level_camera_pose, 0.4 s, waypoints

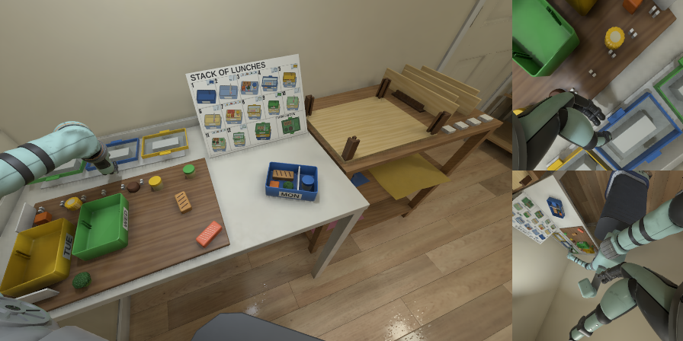R 457 -61 -127, -69 -41 59, -58 80 -13, 81, tips 13 -10 103, 18 89 104, 3 90 105. L -503 483 490, -36 46 81, -19 -89 42, 18, tips 13 -24 104, 20 -55 105, 6 -55 105. Base. Head 16 42. Camera 569, -3 75 66, 100 3 0
R614485218431459559442580487081t500500500i500500500m500500500 L374621372464546581481411542018t500500500i500500500m500500500 B500500500 E500500

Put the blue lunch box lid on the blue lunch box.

R614485218431459559441580487081 L368624373473541587487409539019i500501500
